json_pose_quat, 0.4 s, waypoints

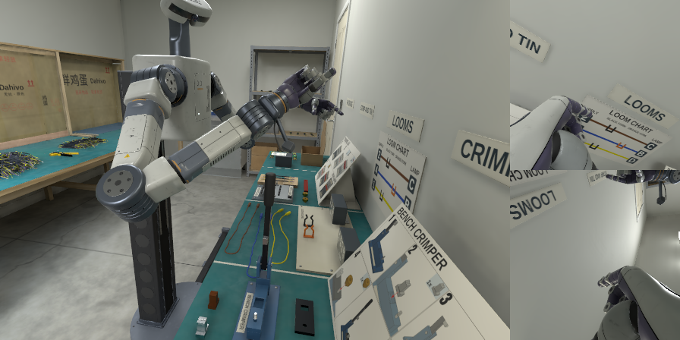R 543 -236 1364, 77 -12 63, 13 99 3, 72, tips 15 -12 123, 15 106 124, 6 43 75, -10 40 66, -21 39 60. L 587 186 1230, 29 -89 -35, -95 -31 0, 72, tips 15 12 123, 15 -105 124, 6 -44 74, -10 -40 66, -21 -39 60. Base. Camera 476 -953 1333, -15 94 -31, 99 17 4
{"right": {"position": [0.543, -0.236, 1.364], "rotation": [0.901, 0.041, 0.429, -0.050], "gripper": 0.072, "thumb": [0.015, -0.012, 0.123], "index": [0.015, 0.106, 0.124], "middle": [0.006, 0.043, 0.075], "ring": [-0.010, 0.040, 0.066], "little": [-0.021, 0.039, 0.060]}, "left": {"position": [0.587, 0.186, 1.230], "rotation": [0.335, 0.665, -0.481, 0.463], "gripper": 0.072, "thumb": [0.015, 0.012, 0.123], "index": [0.015, -0.105, 0.124], "middle": [0.006, -0.044, 0.074], "ring": [-0.010, -0.040, 0.066], "little": [-0.021, -0.039, 0.060]}, "base": [0.000, 0.000, 0.000]}

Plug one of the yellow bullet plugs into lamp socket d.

{"right": {"position": [0.598, -0.209, 1.227], "rotation": [0.636, 0.427, 0.607, 0.211], "gripper": 0.071, "middle": [0.006, 0.044, 0.075], "ring": [-0.010, 0.040, 0.067], "little": [-0.022, 0.039, 0.060]}, "left": {"index": [0.015, -0.106, 0.124], "ring": [-0.010, -0.040, 0.067]}}
